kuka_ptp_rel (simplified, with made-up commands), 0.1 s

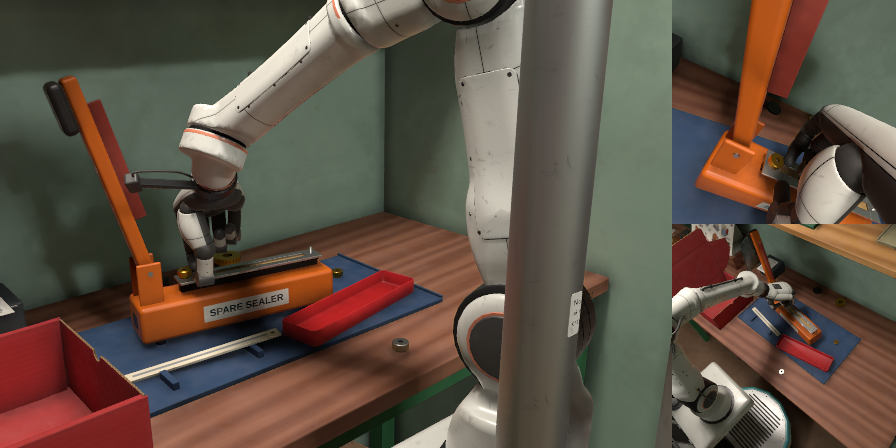R joints -16 4 119 -54 36 60, 617 91 99, 4 -1 -100, 94 -33 4, 10, tips 23 45 154, 25 91 156, 9 62 105, -14 57 94, -31 56 85. Torso joints 459. Camera -309 541 507, 75 -59 -30, -62 -78 -1

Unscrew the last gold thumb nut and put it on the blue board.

PTP_REL {A1 -0.18, A2 0.78, A3 -0.93, A4 0.03, A5 0.25, A6 -0.07}
GRIP(11.1)
